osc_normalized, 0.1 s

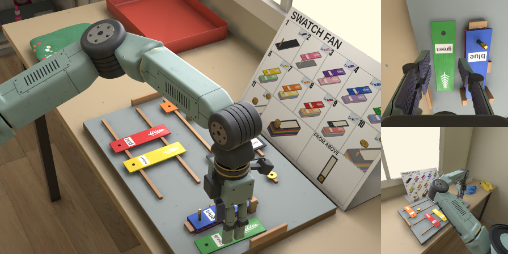R 528 -460 67, 0 0 -100, 36 93 0, 44. Base. Camera -49 -916 903, 56 54 -63, 70 -71 1

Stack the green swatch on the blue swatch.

[-0.002, -0.001, -0.006, 0.000, 0.000, 0.000, 0.26, 0.000, 0.000, 0.000]
